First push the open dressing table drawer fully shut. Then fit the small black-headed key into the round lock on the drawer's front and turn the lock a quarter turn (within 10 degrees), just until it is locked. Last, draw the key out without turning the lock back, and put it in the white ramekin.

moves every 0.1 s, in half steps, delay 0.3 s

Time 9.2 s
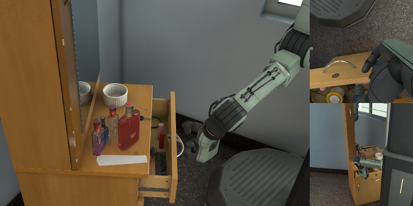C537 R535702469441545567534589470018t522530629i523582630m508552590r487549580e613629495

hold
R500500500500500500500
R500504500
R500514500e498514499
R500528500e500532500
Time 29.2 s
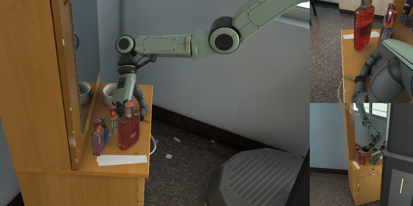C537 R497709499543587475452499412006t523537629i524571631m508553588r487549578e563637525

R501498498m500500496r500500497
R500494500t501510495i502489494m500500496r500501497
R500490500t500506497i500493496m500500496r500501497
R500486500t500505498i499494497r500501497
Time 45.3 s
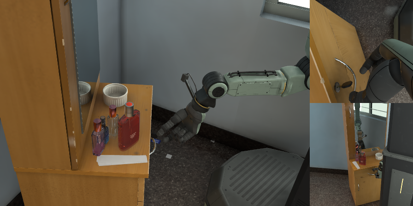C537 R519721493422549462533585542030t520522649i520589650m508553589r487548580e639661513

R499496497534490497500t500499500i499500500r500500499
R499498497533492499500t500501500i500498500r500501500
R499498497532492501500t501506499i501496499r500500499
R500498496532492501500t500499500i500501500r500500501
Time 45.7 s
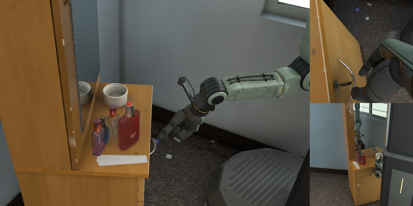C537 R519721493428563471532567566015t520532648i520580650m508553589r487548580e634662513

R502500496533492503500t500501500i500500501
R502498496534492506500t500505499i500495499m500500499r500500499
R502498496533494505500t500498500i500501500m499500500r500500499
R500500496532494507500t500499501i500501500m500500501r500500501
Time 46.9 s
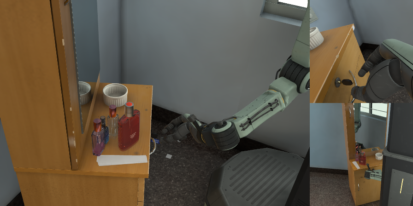C537 R519720493422562509516505599014t520533649i521579650m508553590r487549580e625662509

R477500503
R471500501
R474500500
R480500500
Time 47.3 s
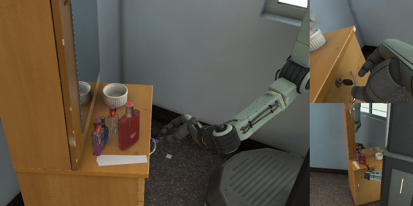C537 R518720493421561510515504599014t520533649i521579650m508553590r487549580e625662508

R487500501
hold
hold
R500498500
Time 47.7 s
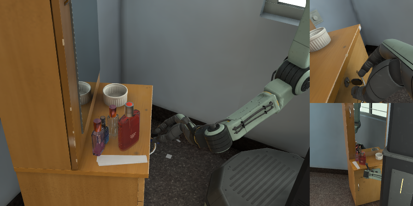C537 R512720493421561509515504599014t520533649i521579650m508553590r487549580e621661505

hold
Rt500502500i500499500
Rt500505500i500496500
Ri500496500
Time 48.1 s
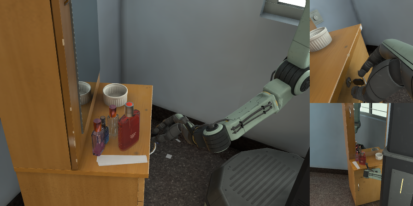C537 R512720493421561510515504599014t520533649i521579650m508553590r487549580e620661505

Rt499505500i500495500
Rt499504500i500495500
Rt500504500i501495500
Rt500505500i500495500
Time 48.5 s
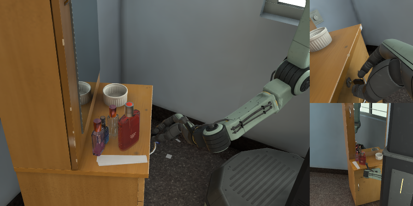C537 R512720493421561510515504599007t520538649i521576650m508553590r487549580e620661505

Rt500505500i500495500
Rt500505500i500495500
Rt500500499i501495500
Rt500499500i501495500
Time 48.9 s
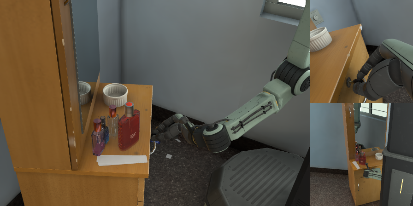C537 R512720493421561510515504599000t519543649i521570650m508553590r487549580e620661505

Rt501505499i501496499
Rt501514496i501490496m500500497r500500497
Rt502521493i502485493m500499496r500500496
Rt502520493i503483493
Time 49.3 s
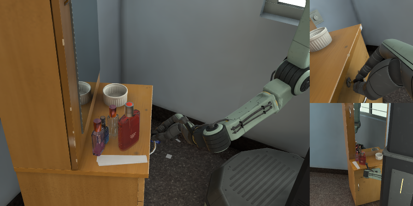C537 R512720493421561510515504599000t519543649i522565651m508553590r487549580e620661505

Ri503483493m500500496r500500497
Rm500500496r500500497
Rm500500496r500500497
Rm500500496r500500497
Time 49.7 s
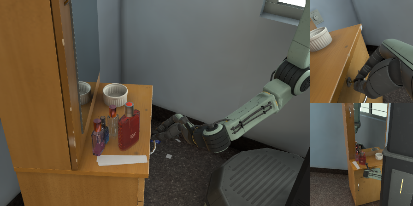C537 R512720493421561509515504599000t519546648i522564650m508552586r487549576e620661505

Rm500500496r500501497
hold
Rm500501497r500501497
R500498500
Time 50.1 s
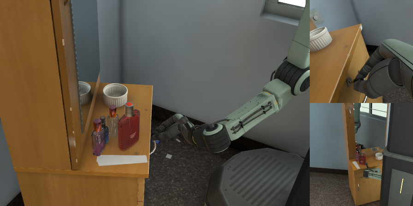C537 R512720493421561509515504599000t519546648i522564650m508552580r487549572e620661505

R499496497
R496498498t503519493m500501498r500501498
R494498499
R492498499
R492498499
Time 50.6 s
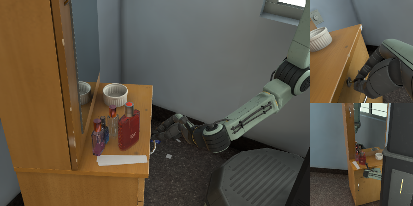C537 R512720493421561510515504599000t519547648i522565650m508553577r487550569e620661505

R492500499
R494500499
R494498499
R494498499
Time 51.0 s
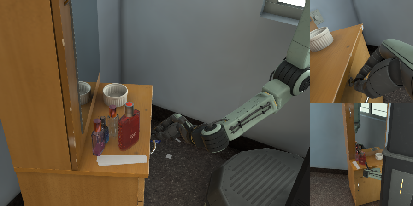C537 R510720493421561510515504599000t519547648i522565650m508554575r487551567e619661504

R494500499
R494500499
R494500499500500500500
hold
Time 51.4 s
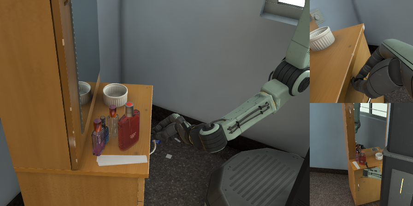C537 R509720493421561510515504599000t519547648i522565650m508554575r487551567e618661504

hold
R496500500493500501500
R495500502485500500500
R496500505474500500500
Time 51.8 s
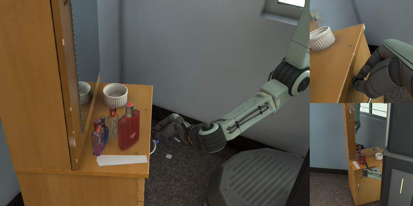C537 R509720493422561510516504599000t518547648i522565650m508554575r487551567e618661503

R496500505467500501500
R496500505462500501500
R496500505462498501500
R498502506462498501500t506518494r500501500
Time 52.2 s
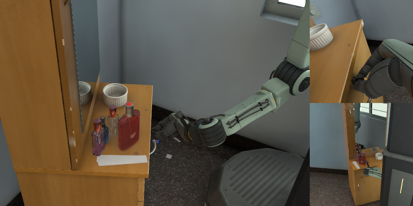C537 R509720493422562503516515598000t518547648i522565650m508554575r487551567e620661506

R498502506462500501500
R498502506464500502500
R496502505464500502500
R496502505462500501500
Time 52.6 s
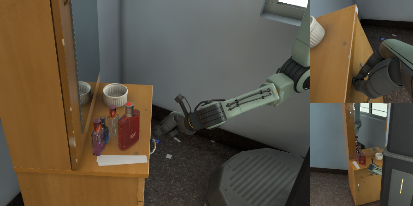C537 R509720493421560486515542590000t518547648i522565650m508554575r487551567e627662510

R498502506462500501500
R496504505462500501500
R496504505462500501500
R498504506464500502500
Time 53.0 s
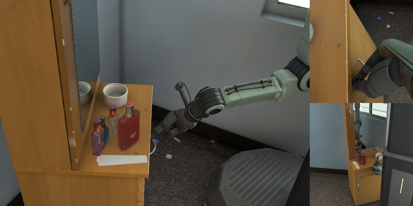C537 R509720493421553470515565575000t518547648i522565650m508554575r487552567e632662512

R496504505464500502500
R497504503462500501500
R497506503462500501500
R496506505462500501500
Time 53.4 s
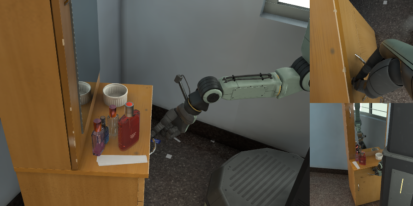C537 R509721494420542457515583554000t518547648i522565650m508554575r487552567e636661512

R497506503464500502500
R497506503464500502500t507519493
R497506503463500500500
R497506503465500500500
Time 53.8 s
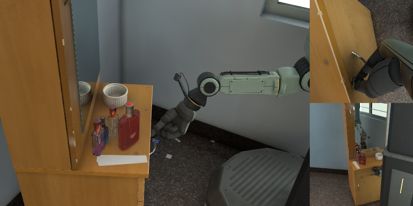C537 R509721494420528447514595529000t518547648i522565650m508554575r487552567e637661511

R497506503469500502500
R497504501473500502500
R497504501478500500500
R495502502485500500500
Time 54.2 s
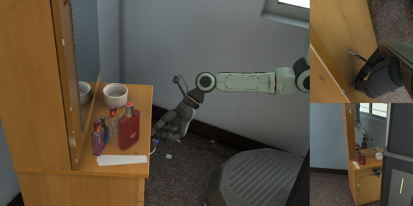C537 R509721494420512441513599502000t518547648i522565650m508554575r487552567e635662510

R497502503491500501500
R496502500496500500500
hold
hold
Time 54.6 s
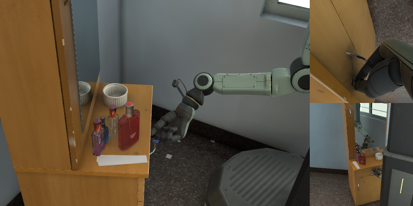C537 R509721494420502440513598486000t518547648i522565650m508554575r487552567e632662510

R497500501502502501500t508519493
R502498501504502500500
R504498500
R508500501
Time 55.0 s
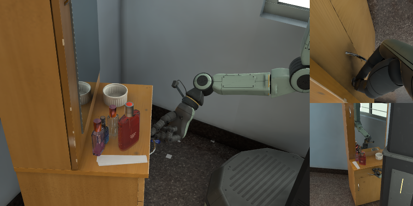C537 R509721494420501440513598484000t518547648i522565650m508554575r487552567e632662510

R514500502
R519500502
R520500500
R522500500
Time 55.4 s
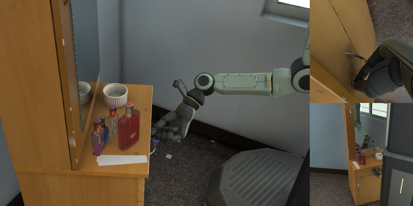C537 R509721494420502441513598486000t519547648i522565650m508554575r487552567e633662510

R523500501
R524500499
R524500499
R520500500
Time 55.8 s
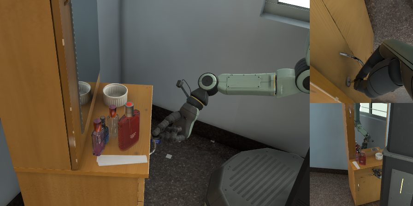C537 R513721494420502441513598486000t519547648i522565650m508554575r487552567e637661509

R512500498
hold
R500500500
hold
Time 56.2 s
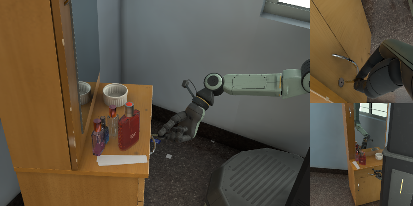C537 R518721494419502441513598486000t519547648i522565650m508554575r487552567e641661508

R502498501502498501500t507517494i503485494
R513486510507494499500t506515495i502487495
R524470519512490498500t506514495i502488495
R526452526518484499500t505513496i501489496
R523442532525480498500t506512496i502489496
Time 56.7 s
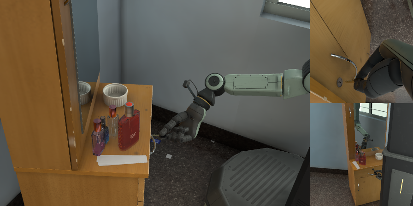C537 R519721494420502440513598486000t520547648i522565650m508554575r487552567e642661507

R515438532528478497500t505511497i501490497
R501440529528476497500t505510497
R490442528528476497500
R483444525528476497500t503510497
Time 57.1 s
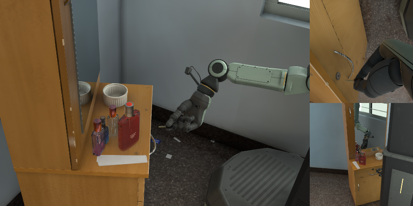C537 R525712499427512433515599502000t520547648i522566650m508554575r487552567e644660505

R477448523528476497500
R473452523528478497500t502510497
R466456523528478497500
R461460520528476497500
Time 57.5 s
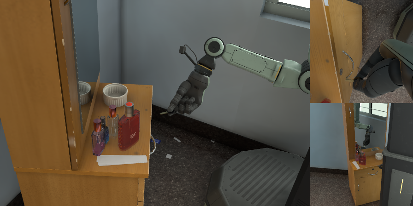C537 R524700505440529425516595525000t522547649i522566650m508554575r487552567e637661508

R458464521528476497500t502510497
R456466521528476497500
R455470520528476495500
R452474516528478495500
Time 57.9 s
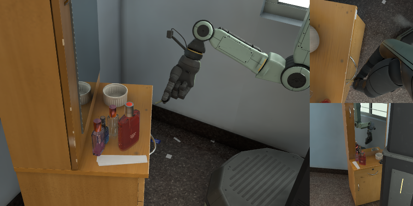C537 R518691510454547424512587547000t522547649i522566650m508554575r487552567e623662513

R450476516528478497500t501509497i502490496
R450478516528478497500
R450480516528478497500
R451482514528478497500
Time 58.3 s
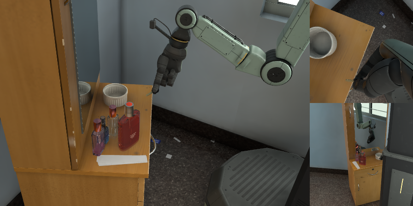C537 R509685515470564429504575566000t522547649i522566650m508554575r487552567e606659516

R451484512528478497500
R450486511529478497500
R450488509529478497500
R454490506527478498500
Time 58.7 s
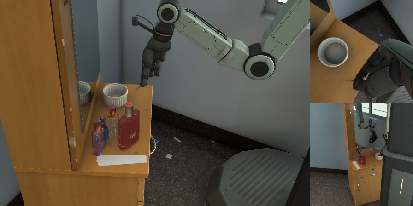C537 R498681519483578440493560580000t522547649i522566650m508554575r487552567e591655517

R456492507527478498500
R458492506529478497500
R460496502529478497500t500509497
R462500501527478498500
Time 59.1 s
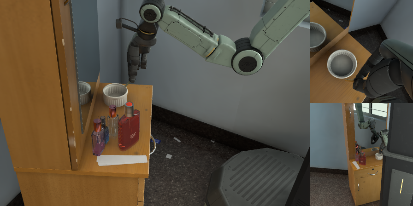C537 R488679522495590456479542588000t522547649i522566650m508554575r487552567e580650515

R465502500527476498500
R470506500529478497500
R473510497529478499500
R480516496527478498500
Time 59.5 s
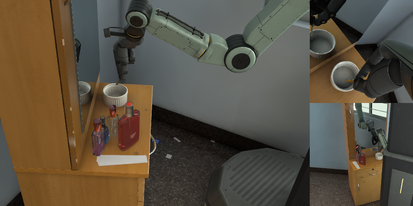C537 R479679523504597476464524590000t521547649i522566650m508554575r487552567e573645511

R486518496522482499500
R494516498515488500500
R499510497506494501500
R500504500502498501500
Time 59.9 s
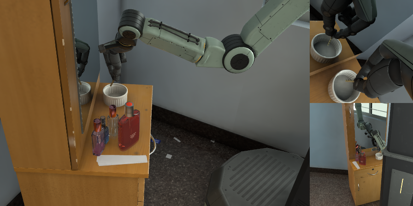C537 R473681524509600498449506586000t521547649i522566650m508554575r487552567e570644507

hold
hold
R496512498
R493524497
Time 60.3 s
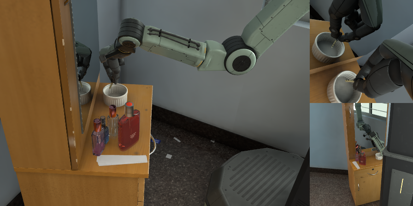C537 R472683524509599506444500583000t521547649i522566650m508554575r487552567e571644506

R494530498
R498532499
R500532500
R500530500
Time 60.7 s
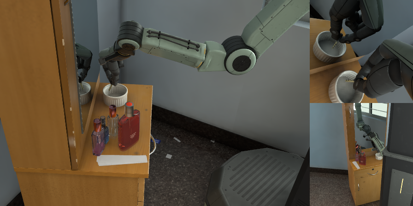C537 R471686524509599506444500583000t521547649i522566650m508554575r487552567e571644506

R502522501
R503518503t499509497
R505512504
R508510506
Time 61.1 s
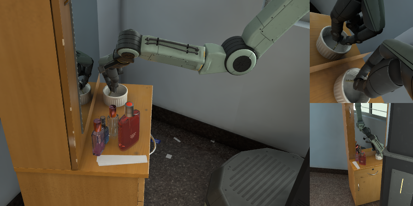C537 R471693524509599506444500583000t521547649i522566650m508554575r487552567e572644506

R508510506
R508512506
R508514506
R508516506
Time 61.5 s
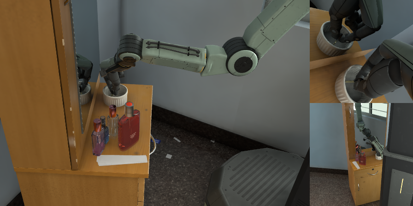C537 R472696524509599506444500583000t520547649i522566650m508554575r487552567e573646506

R505514504
R504512502t503509497
R504508502
R502506501
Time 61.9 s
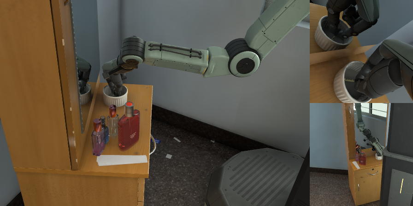C537 R474699526509599506444500583000t518547648i522565650m508554575r487552567e575647507

hold
hold
hold
Rt502505499i501495499
